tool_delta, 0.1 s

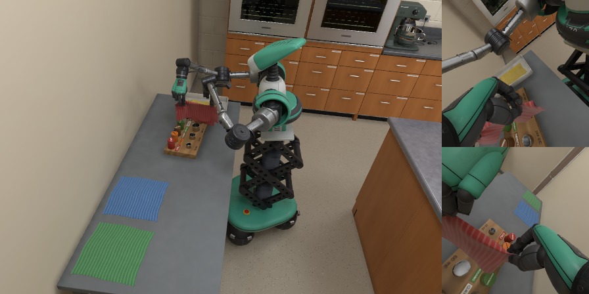R -148 959 1572, 0 100 0, -10 0 -100, 0, tips 14 38 125, 25 48 125, 6 51 126, -10 43 56, -22 42 51. L 15 944 1559, 0 100 0, -9 0 -100, 0, tips 16 -41 123, 23 -56 125, 7 -55 124, -10 -43 56, -22 -42 51. Base. Camera 1190, 4 62 78, 100 -7 0

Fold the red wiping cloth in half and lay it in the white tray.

R500502500500500500501t502516494i497493497m499493497r500500500l500500500 L500502500500500500500t500493498i499505498m499503498r500500500l500500500 B502481500
